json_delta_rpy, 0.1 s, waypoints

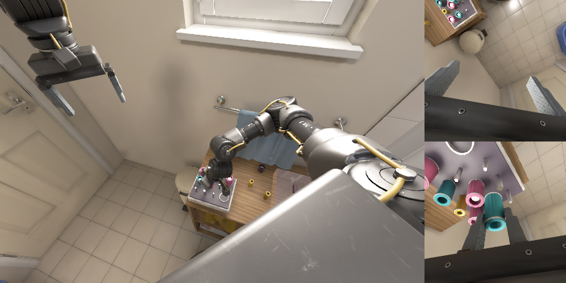R 433 -176 179, 32 13 -94, -37 93 0, 30. L 557 65 625, 0 0 -100, 0 100 0, 110. Base. Camera 119 -37 866, 58 -31 -76, -47 -88 0

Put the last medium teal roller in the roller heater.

{"right": {"position": {"x": -3.1, "y": 15.1, "z": -22.6}, "rotation": {"roll": 0.1, "pitch": 0.0, "yaw": 1.9}, "grip": 0.00}, "left": {"position": {"x": 0.2, "y": 0.1, "z": 0.5}}, "base": {"forward": -0.1, "left": 0.0, "turn_left": 0.0}}
